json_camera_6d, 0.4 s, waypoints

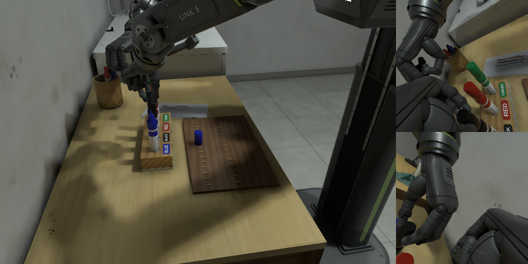R -173 -126 694, -8 98 18, -46 12 -88, 0, tips 18 37 67, 15 40 105, 5 36 63, -8 34 56, -19 32 50. L -109 -79 672, 7 83 56, 64 40 -66, 14, tips 13 -26 105, 20 -53 105, 5 -52 105, -9 -35 47, -18 -35 43. Base. Camera 1195, -1 -84 -54
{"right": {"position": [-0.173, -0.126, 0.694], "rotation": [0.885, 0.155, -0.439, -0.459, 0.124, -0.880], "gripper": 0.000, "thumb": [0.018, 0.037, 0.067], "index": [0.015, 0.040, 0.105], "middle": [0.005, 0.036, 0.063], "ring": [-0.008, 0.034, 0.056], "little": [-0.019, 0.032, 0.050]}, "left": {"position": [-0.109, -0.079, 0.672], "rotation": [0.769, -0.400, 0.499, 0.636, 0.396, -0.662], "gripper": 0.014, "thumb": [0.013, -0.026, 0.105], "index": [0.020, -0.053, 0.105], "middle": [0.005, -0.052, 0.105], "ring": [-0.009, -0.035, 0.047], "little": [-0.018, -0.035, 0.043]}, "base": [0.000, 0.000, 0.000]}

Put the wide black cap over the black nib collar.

{"right": {"position": [-0.173, -0.126, 0.694], "rotation": [0.885, 0.154, -0.440, -0.459, 0.123, -0.880], "gripper": 0.000, "thumb": [0.018, 0.037, 0.067], "index": [0.015, 0.040, 0.105], "middle": [0.005, 0.036, 0.063], "ring": [-0.008, 0.034, 0.056], "little": [-0.018, 0.032, 0.050]}, "left": {"position": [-0.109, -0.077, 0.674], "rotation": [0.769, -0.399, 0.500, 0.636, 0.397, -0.662], "gripper": 0.000, "thumb": [0.014, -0.035, 0.102], "index": [0.020, -0.049, 0.104], "middle": [0.005, -0.047, 0.103], "ring": [-0.009, -0.036, 0.047], "little": [-0.018, -0.034, 0.043]}, "base": [0.000, 0.000, 0.000]}
